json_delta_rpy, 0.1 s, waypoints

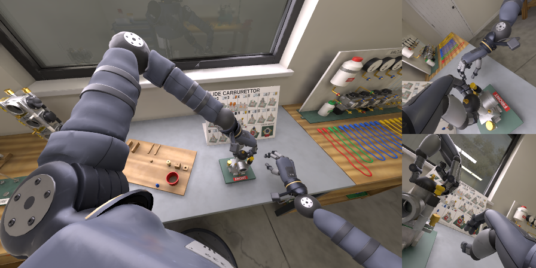R 566 -48 73, 50 51 -70, 63 34 70, 23, tips 15 28 124, 24 66 125, 6 66 126, -10 40 66, -21 39 60. L 485 64 140, 0 0 -100, -59 81 0, 39, tips 15 -19 124, 24 -73 125, 6 -73 125, -10 -42 56, -22 -41 51. Base. Head 32 48. Camera 117 43 631, 56 36 -74, 54 -84 0

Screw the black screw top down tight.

{"right": {"position": {"x": 0.0, "y": 0.1, "z": -1.0}, "grip": 0.25, "thumb": {"thumb_x": -0.5, "thumb_y": 0.2, "thumb_z": 0.0}, "index": {"index_x": -0.2, "index_y": 0.7, "index_z": -0.1}, "middle": {"middle_x": -0.7, "middle_y": 0.4, "middle_z": 0.4}, "ring": {"ring_x": 0.1, "ring_y": 0.0, "ring_z": -0.5}, "little": {"little_x": -0.4, "little_y": 0.0, "little_z": 0.1}}, "left": {"position": {"x": 0.2, "y": 0.0, "z": 0.8}, "rotation": {"roll": 0.0, "pitch": 0.0, "yaw": 2.8}, "grip": 0.26, "thumb": {"thumb_x": -0.5, "thumb_y": -4.5, "thumb_z": -0.5}, "index": {"index_x": 0.0, "index_y": 1.5, "index_z": 0.0}, "middle": {"middle_x": 0.0, "middle_y": 2.0, "middle_z": -0.5}, "ring": {"ring_x": -0.6, "ring_y": -0.5, "ring_z": -0.5}, "little": {"little_x": 0.5, "little_y": 0.5, "little_z": 0.3}}, "base": {"forward": 0.1, "left": 0.0, "turn_left": 0.0}, "head": {"pan": -0.7, "tilt": 0.0}}
